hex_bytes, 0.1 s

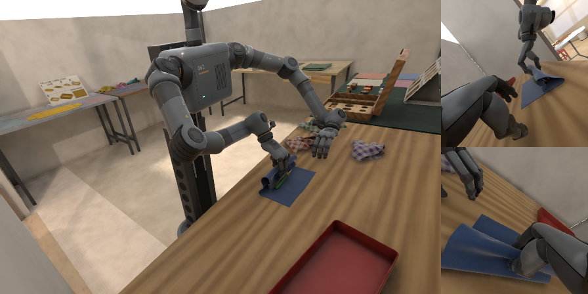R 188 535 754, 1 100 1, 60 0 -80, 2, tips 15 34 123, 24 54 125, 6 50 123, -13 56 120. L 376 532 834, -32 85 -43, 49 53 69, 60, tips 17 -8 124, 27 -85 125, 6 -85 125, -16 -85 121. Base. Camera 1379, -5 47 88, 99 11 0

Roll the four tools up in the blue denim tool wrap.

800800800800800800FF08008008008008008008008008008008008008008008008008008005F0800800800800800800800800800800800800800800800
